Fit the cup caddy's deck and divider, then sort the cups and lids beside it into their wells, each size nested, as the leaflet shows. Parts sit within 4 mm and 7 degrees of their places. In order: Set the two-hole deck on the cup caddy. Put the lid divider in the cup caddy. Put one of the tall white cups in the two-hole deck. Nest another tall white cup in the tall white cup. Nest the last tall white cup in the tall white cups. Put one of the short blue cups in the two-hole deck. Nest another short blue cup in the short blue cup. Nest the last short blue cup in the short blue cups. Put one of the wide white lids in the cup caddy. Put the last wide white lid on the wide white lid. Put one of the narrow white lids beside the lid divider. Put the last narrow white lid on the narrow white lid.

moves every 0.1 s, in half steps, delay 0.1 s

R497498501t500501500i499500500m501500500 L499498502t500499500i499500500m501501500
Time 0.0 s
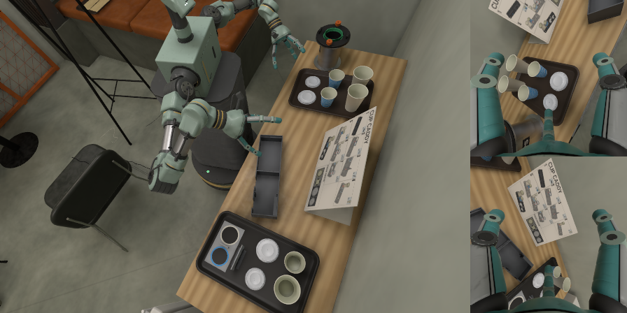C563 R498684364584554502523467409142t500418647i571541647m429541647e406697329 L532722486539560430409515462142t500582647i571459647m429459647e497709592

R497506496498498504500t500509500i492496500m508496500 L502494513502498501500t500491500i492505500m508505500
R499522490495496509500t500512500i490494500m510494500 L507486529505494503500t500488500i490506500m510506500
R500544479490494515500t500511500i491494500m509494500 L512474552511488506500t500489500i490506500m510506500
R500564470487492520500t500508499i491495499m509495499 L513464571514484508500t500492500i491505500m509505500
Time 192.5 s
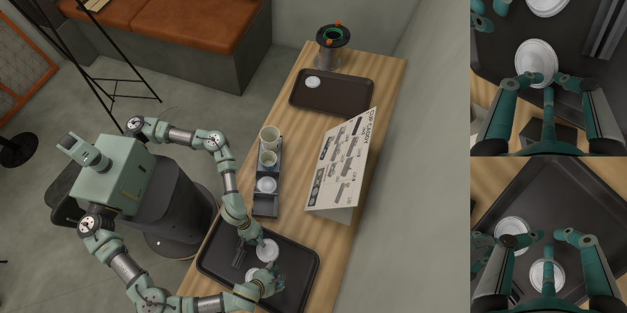C563 R500771255542585531488539409020t500482646i516509646m485509647e404715233 L485777286532589468407523472020t500518647i516491647m484491646e447715373

L516500484
L522498476498502499500
L526496473
L527496472
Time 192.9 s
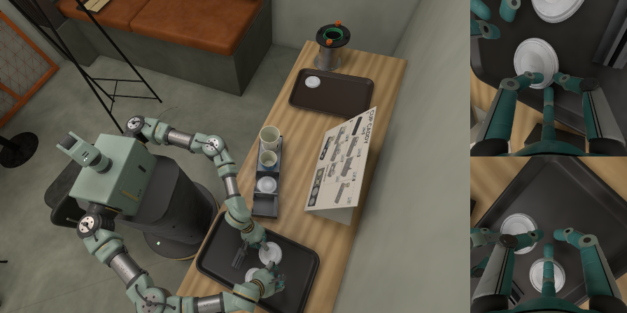C563 R500771255542585531488539409020t500482646i516509646m485509647e404715233 L489777282532589467407523472020t500518647i516491647m484491646e446717369

L521496478
L508490490
L495480504
L494468511499496502500
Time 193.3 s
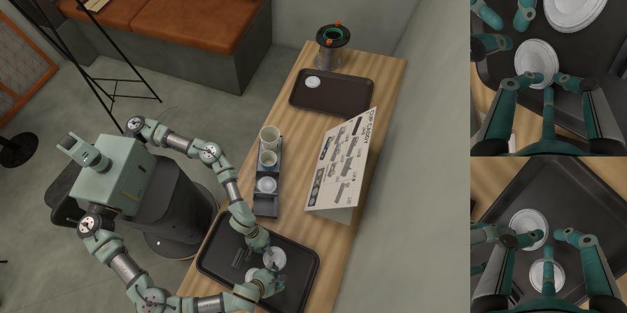C563 R500771255542585531488539409020t500482646i516509646m485509647e404715233 L492777278531589467407523473020t500518647i516491647m484491646e443718362

L500464509496492503500
L506470506493484508500
L511482506489478512500
L514490508486470517500
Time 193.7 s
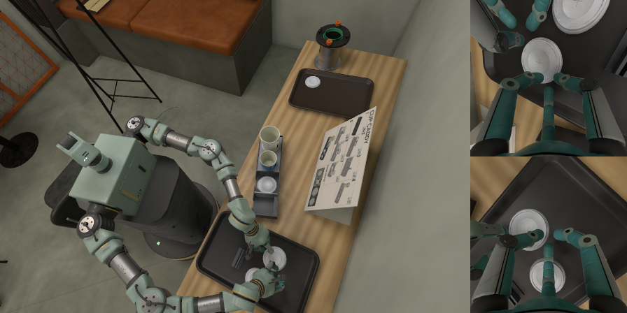C563 R500771255542585531488539409020t500482646i516509646m485509647e404715233 L493771279531589466408518464020t500518647i516491647m484491646e443715363

L516496509483468518500
L518496510483466518500
L518496510483466518500
L518496508483464518500
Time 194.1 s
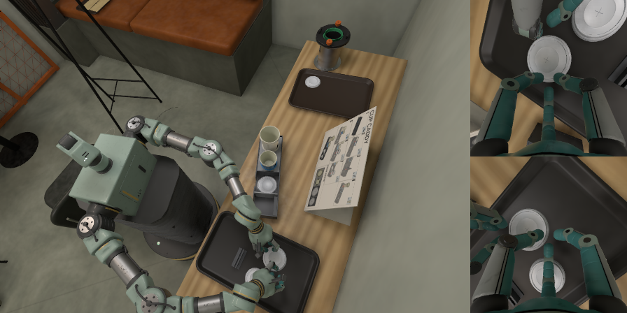C563 R500771255542585531488539409020t500482646i516509646m485509647e404715233 L496771280528589464415505447020t500518647i516491647m484491646e443716363

L518496508483464518500
L518498508483464518500
L518498510482466520500
L516498509482466520500
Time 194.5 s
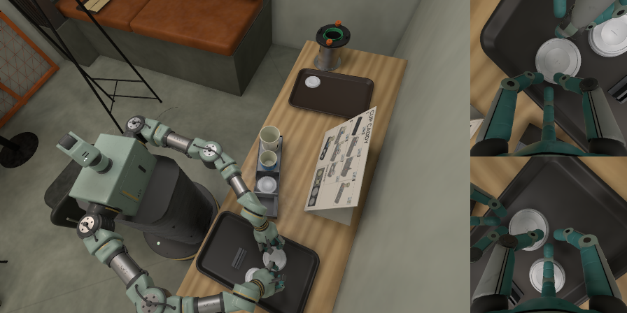C563 R500771255542585531488539409020t500482646i516509646m485509647e404715233 L500771281525588461430489429020t500518647i516491647m484491646e443718362

L516496509483466518500
L516496509483466518500
L516496509484466516500
L513498509487470516500
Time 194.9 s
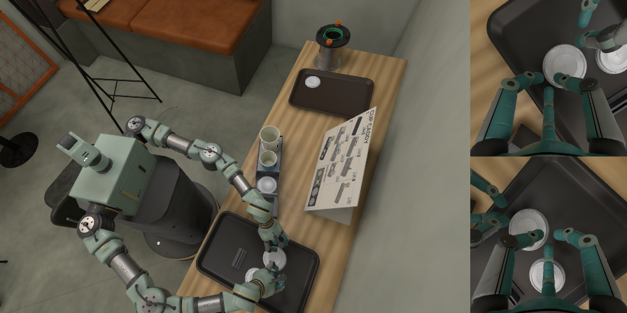C563 R500771255542585531488539409020t500482646i516509646m485509647e404715233 L504771282523587456452471417020t500518647i516491647m484491646e442719360

L510496508488474514500
L505496507490480510500
L503496506491484509500
hold
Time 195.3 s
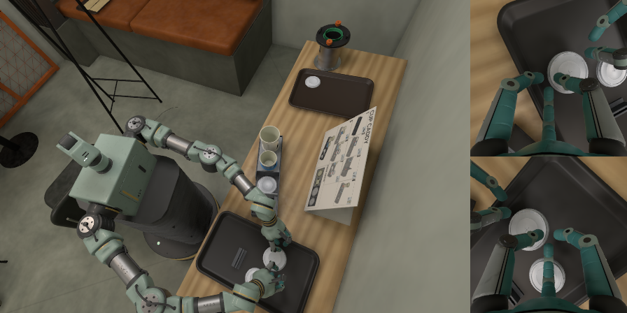C563 R500771255542585531488539409020t500482646i516509646m485509647e404715233 L506771282523586454465463414020t500518647i516491647m484491646e442720359

hold
hold
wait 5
R495500502 L491502509500498500500
R492504502 L485508510500496500500
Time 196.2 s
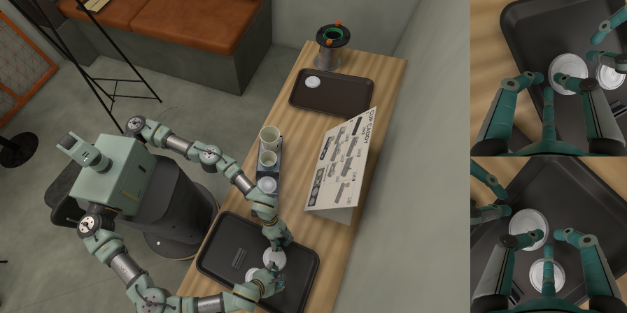C563 R500771255542585531488539409020t500482646i516509646m485509647e404715233 L507771282523585453468461414020t500518647i516491647m484491646e442720359

R492510502 L487514511
R494514503 L489514508
R495516504 L493516505
R498516504 L495516504
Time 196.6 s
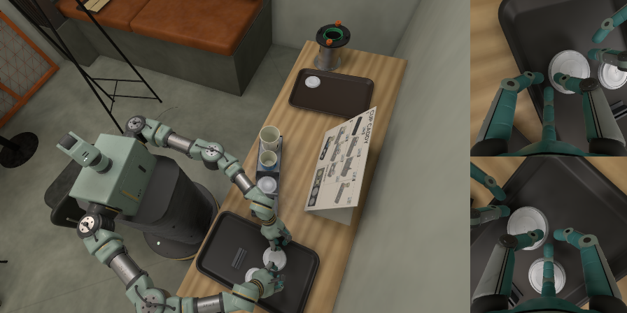C563 R499774255542585531488539409020t500482646i516509646m485509647e404717232 L505773283524585454470461413020t500518647i516491647m484491646e443722363

R498514504 L496514503
R498510504 L496510503
R497504505 L495504502
R498498508 L493500501
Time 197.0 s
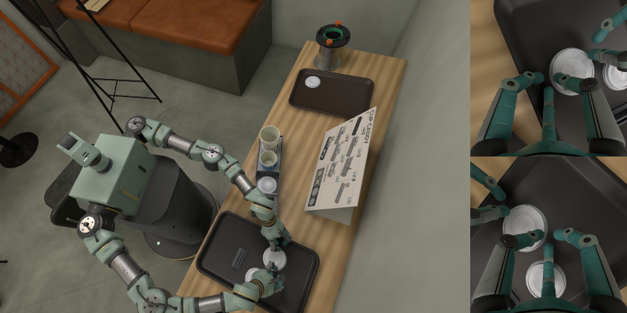C563 R499776255542585531488539409020t500482646i516509646m485509647e404718232 L506776283524585454470461413020t500518647i516491647m484491646e443724362

R499498511 L492498498
R499498511 L493498496
R499498511 L493498496
R499498511 L493498496
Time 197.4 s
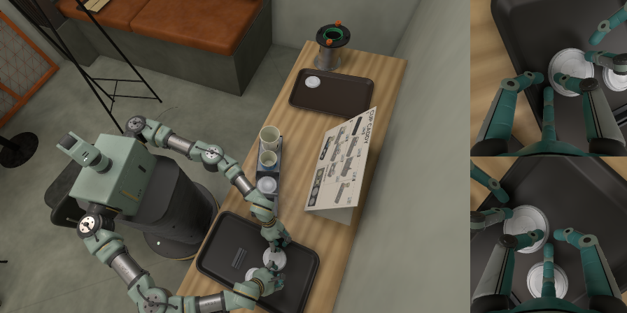C563 R499777257542585531488539409020t500482646i516509646m485509647e404718232 L505777282524585454470461413020t500518647i516491647m485491646e442724360

R500498509 L492498498m499500501
L494498499
R499496506 L495496502
Rm498498500 L495494502
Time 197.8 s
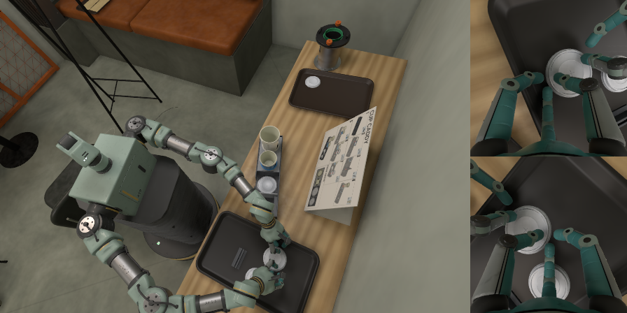C563 R500777257542585531488539409020t500482646i516509646m486511647e405718233 L505777281524586454470462413020t500518647i516491647m486489646e442724359

R497492505m498497500 L495492502m497502501
R497490505 L495490502m497503501
R498486504m498496500 L495488502
R498486504 L494486503m498504500
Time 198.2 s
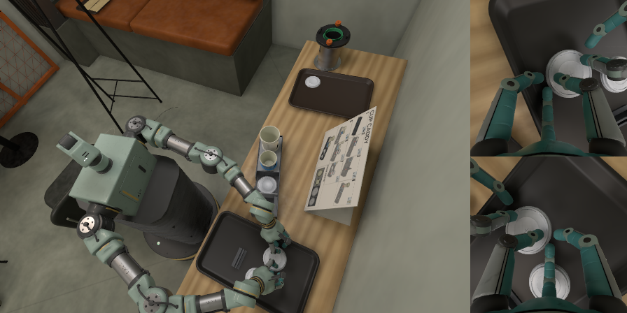C563 R500776257542586531488539409021t500482646i516509646m485512647e404718233 L505776281524586454470462413021t500518647i516491647m484489647e442723359

Rm499495499 Lm499505499
Rm499495499
Rm499494499 Lm500506499
Lm500506499
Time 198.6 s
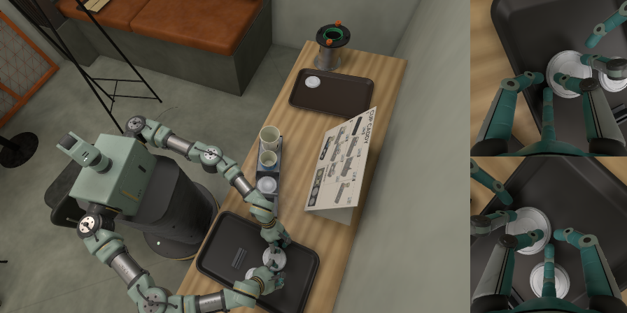C563 R500775257542586531488539409021t500482646i516509646m484511647e404717233 L505775281524586454470462413021t500518647i516491647m483489648e442723359

Lm501507498
R496492507m500494499 L492494502
R490484510 L485484503m501507498
R483474514m500493499 L477474505
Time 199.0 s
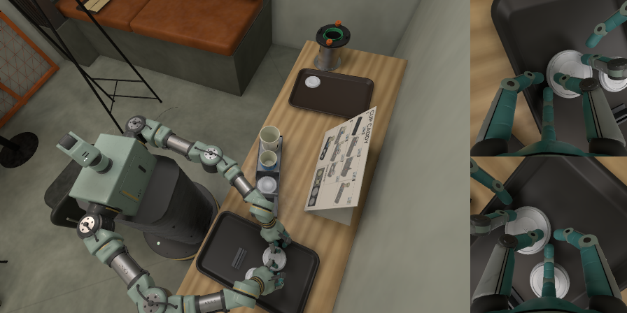C563 R499774257542586530488539409021t500482646i516509646m484510647e404717232 L505774281524586454470462413021t500518647i516491647m484489647e442722360

R474466518 L468466508499500502500m501507499
R465466522502500501500 L461466513
R451474528503502504500 L449474518500504504500m501508499e516498545
R439484532503504506500m501492499 L436484524501506507500
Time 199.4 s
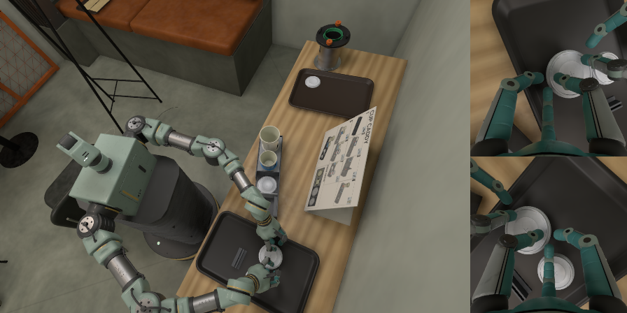C563 R495770259542586530487539409021t500482646i516509646m484511647e401714229 L500770283524586455470462413020t500518647i516491647m485489647e445720367

R429492538504506509500 L427494528501508510500
R422496542504508509500m501491499 L422496530501508510500m499509498
R417496543506508510500 L420496529501508510500
R417496543506508510500m501491498 L419496531503508511500
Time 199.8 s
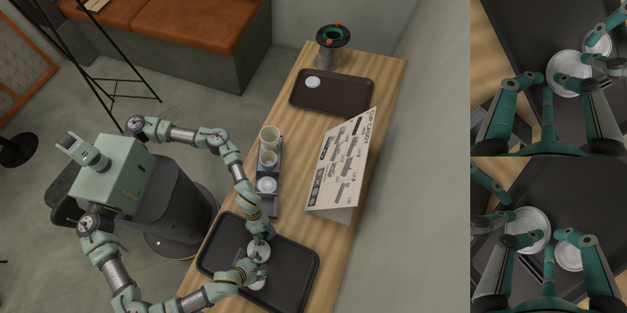C563 R480769266538587530481539410021t500482646i516509646m484511648e392710221 L487769289516588455468462413020t500518647i516491647m485490647e449720381

R417496543506506510500m501490498 L417496530502508513500
R418496541504506509500 L417496530502508513500m499510498
R418496541504506509500m501489497 L420496529500508512500
R418496541506508510500 L420496529501508510500
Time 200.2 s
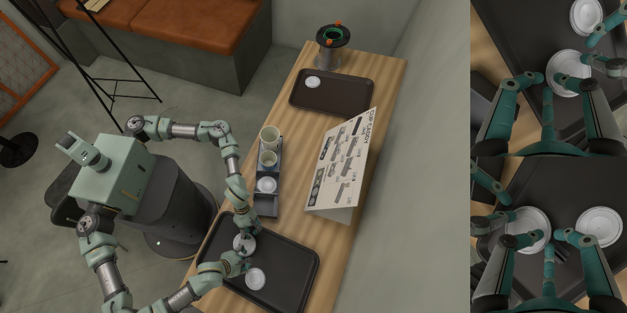C563 R465769272534589530474540412020t500482646i516509646m485511647e386708217 L473769295509590456466462414020t500518647i516491647m485490646e450719389

R417496543506508510500 L418498528503508511500m498510499
R418496541506508510500m500489497 L418498528503508511500m498511499
R423498540505508512500m499489498 L424498527502508513500
R430500537505508512500m498488498 L430500523502508513500m499512498
